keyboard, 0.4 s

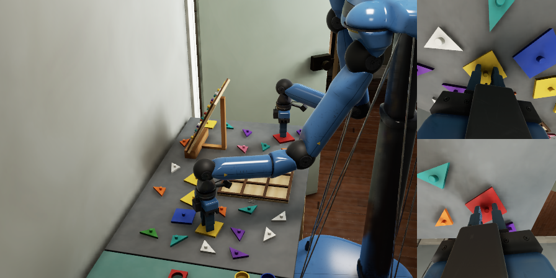R 295 1027 1897, 0 100 0, 8 0 100, 25. L -48 1037 1275, 0 100 0, -41 0 91, 25. Base. Camera 1858, -2 48 88, 100 4 0

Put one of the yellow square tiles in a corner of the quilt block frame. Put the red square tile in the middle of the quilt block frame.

R> d1 f10 x25 L> x25
